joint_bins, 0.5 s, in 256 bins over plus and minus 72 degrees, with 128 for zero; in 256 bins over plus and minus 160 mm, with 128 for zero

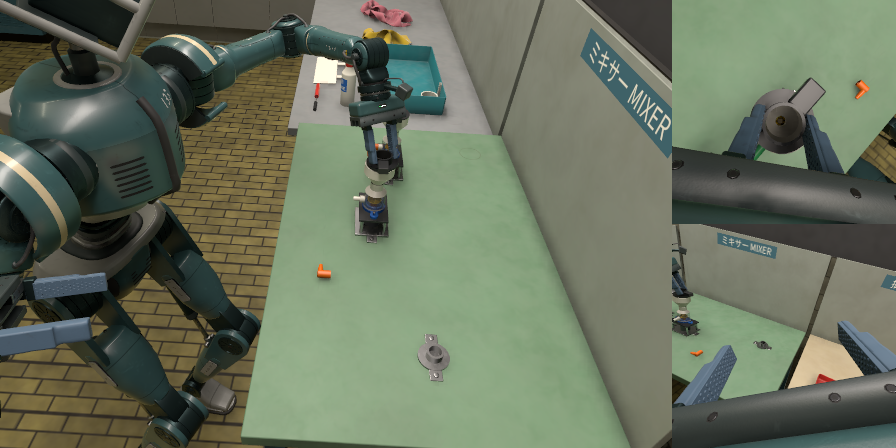R joints 1 36 67 139 -70 85 -36, 303 -335 357, 79 61 -7, 58 -70 42, 110. L joints 87 78 -75 112 -83 76 -7, 453 317 198, 33 -28 -90, -67 -75 -1, 41. Torso joints 388. Base. Camera 648 -553 775, -24 71 -66, 93 36 5

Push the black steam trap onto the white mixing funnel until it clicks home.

128 129 127 128 127 127 129 255 125 128 127 127 127 125 126 80 127 128 128 128
